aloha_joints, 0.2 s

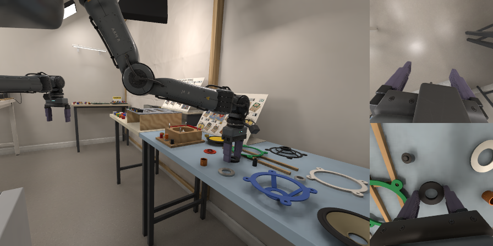R joints 1 20 82 64 -23 -84 -99, 122 -735 813, 0 0 -100, -64 77 0, 57. L joints 0 1 -11 99 4 -99 7, 428 180 874, 0 0 -100, 0 -100 0, 94. Torso joints 553. Camera -510 -545 1055, 98 0 -18, 1 -100 4
[0.005, 0.010, -0.192, 1.724, 0.070, -1.727, 0.123, 1.00, 0.010, 0.352, 1.431, 1.123, -0.401, -1.464, -1.730, 0.60, 0.553]

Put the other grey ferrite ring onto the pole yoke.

[0.005, 0.010, -0.193, 1.724, 0.070, -1.727, 0.123, 1.00, 0.014, 0.347, 1.438, 1.144, -0.408, -1.483, -1.729, 0.50, 0.553]
